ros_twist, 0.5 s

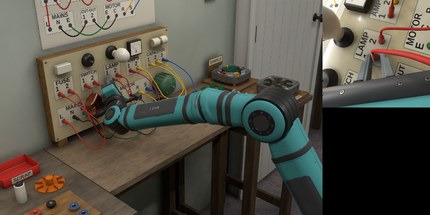R 1006 -389 200, 53 -79 30, -20 -46 -86, 19. Base. Camera 294 852 723, 34 -84 -41, -93 -37 -3

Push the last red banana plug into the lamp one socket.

twist: {linear: {x: -0.057, y: 0.044, z: -0.007}, angular: {x: 0.04, y: 0.04, z: 0.07}}
gripper: {position: 0.019}
cmd_vel: {linear: {x: -0.001, y: 0.000}, angular: {z: 0.001}}
